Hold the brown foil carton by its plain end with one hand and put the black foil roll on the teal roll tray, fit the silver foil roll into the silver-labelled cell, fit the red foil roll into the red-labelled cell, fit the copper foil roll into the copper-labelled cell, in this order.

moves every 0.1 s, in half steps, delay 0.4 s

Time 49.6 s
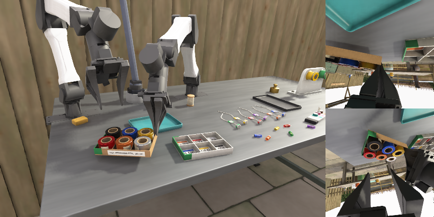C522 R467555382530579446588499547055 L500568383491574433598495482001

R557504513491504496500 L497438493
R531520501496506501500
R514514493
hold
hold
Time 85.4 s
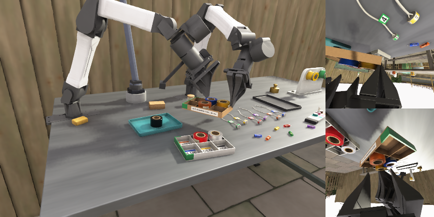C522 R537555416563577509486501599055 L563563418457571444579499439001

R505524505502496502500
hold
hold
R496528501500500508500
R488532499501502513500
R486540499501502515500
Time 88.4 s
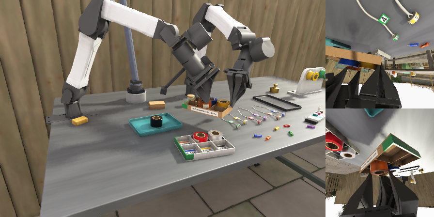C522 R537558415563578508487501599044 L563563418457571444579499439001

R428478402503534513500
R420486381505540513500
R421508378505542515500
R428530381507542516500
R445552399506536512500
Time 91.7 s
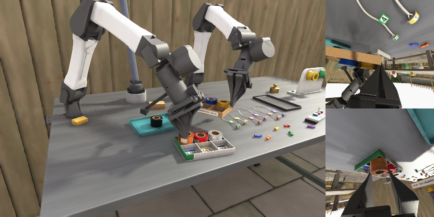C522 R519576384549587491524496597044 L563563418458571444579499439001

R510500492489500485500
R506496493489500485500
R504490493
R499492496
hold
R498490498
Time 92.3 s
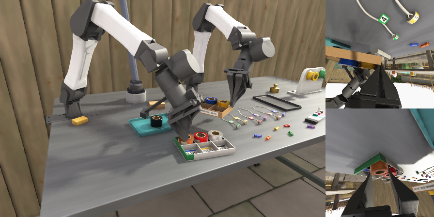C522 R519579384552585490523497597044 L563563418458571444579499439001

hold
hold
R501488496497500497511
hold
hold
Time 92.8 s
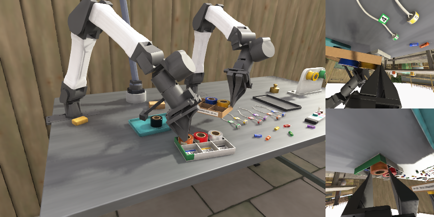C522 R519579384554583488523498597044 L563563418458571444579499439001

R498488498
R483488504499504504500 L504486484494496501500
R469480511502506509500 L504484480494494501500
R469446509502512509500 L500482473494488499500
R469412503500518508500 L489480467493480496500
R444396495500528510500 L468480452493474496500
R415394487499536512500 L440482437493472496500
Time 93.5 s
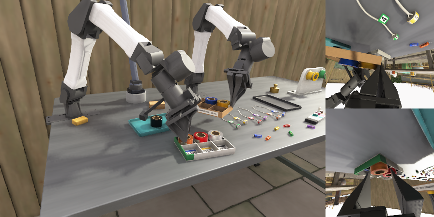C522 R518579384554583488524499597055 L563563418458571444579499439001

R379408489503542515500 L415486421494470499500
R351430489508544520500 L406488409494466501500
R334454489511546525500 L401492402492462500500
R327474496516544528500 L402496398494460501500
R330478500519544527500 L403498396494458501500
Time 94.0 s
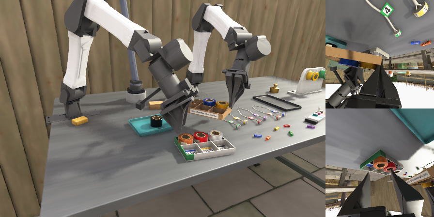C522 R511568384548586483533499594055 L557563412463572441584498445001

R335472504519542525500 L403492394494458501500
R335464504517542522500 L401486394491458502500
R337460504518540520500 L400488397491458502500
R341456503517538516500 L400494408496458501500
R350456501515536514500 L402502418500460500500
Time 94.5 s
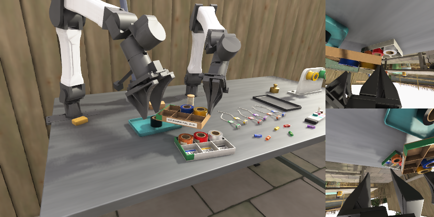C522 R486559380535591477556500583055 L535565399471573438590498456001

R364458504516532510500 L402506425502460498500
R380460504515528507500 L403510431504462499500
R401460502514524503500 L403512431502462500500
R422462499510520500500 L403516429498464502500
R445466500506514499500 L413524431493468503500
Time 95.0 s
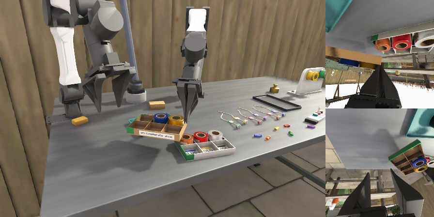C522 R459552376521595476576499565055 L514564383482572433596497472001

R463472502504508499500 L428538439491472504500
R477478503 L455564461495476503500
R489482504500500498500 L482588481500480500500
L498586491
L502572490498488500500
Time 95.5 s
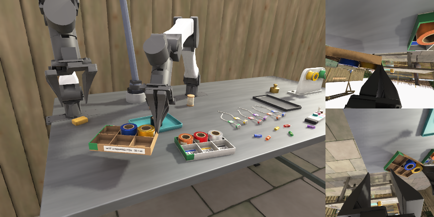C522 R443548374514597480586498551055 L494565369492569428599498487001

L502554490498490502500
L501540488
L503528488496494501500
hold
hold
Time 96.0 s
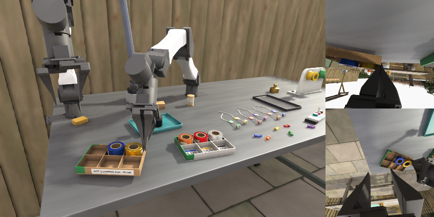C522 R441547374513597481587498550055 L491578368498572430600497494001

hold
L505500495496500499510
L505480495494504499509
L504478499496504499500
L505476503
L508470512500504498500
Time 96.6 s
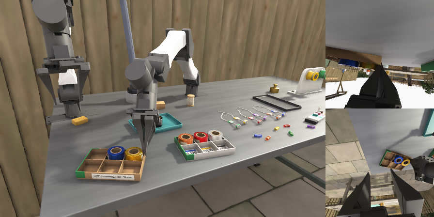C522 R441547374513597481587498550055 L490579367498570429600498495001

L510460519503502497500
L510442521
L512420519
L514396522
L516370522496502501500
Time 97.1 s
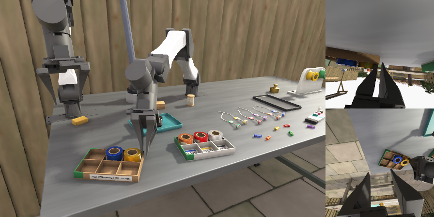C522 R441547374513597481587498550055 L491579366498570429600498495010

L516354522491502502500
L516350520489502504500
L511370515489502504500
L510402512
L508438512496502501500
